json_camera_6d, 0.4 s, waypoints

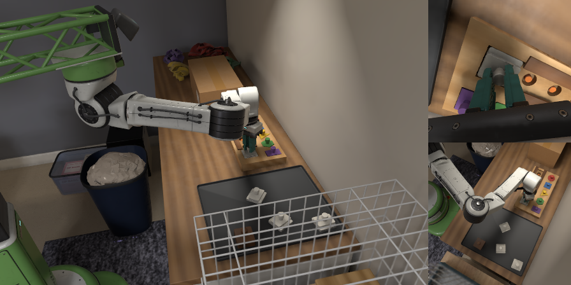R 142 20 1338, 8 82 57, -74 -34 59, 18. Base. Camera 852, -7 -82 -57
{"arm": {"position": [0.142, 0.020, 1.338], "rotation": [-0.671, 0.462, -0.579, -0.738, -0.337, 0.585], "gripper": 0.018}, "base": [0.000, 0.000, 0.000]}

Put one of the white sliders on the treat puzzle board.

{"arm": {"position": [0.114, -0.061, 1.459], "rotation": [-0.677, 0.464, -0.571, -0.732, -0.339, 0.592], "gripper": 0.000}, "base": [0.000, 0.000, 0.000]}
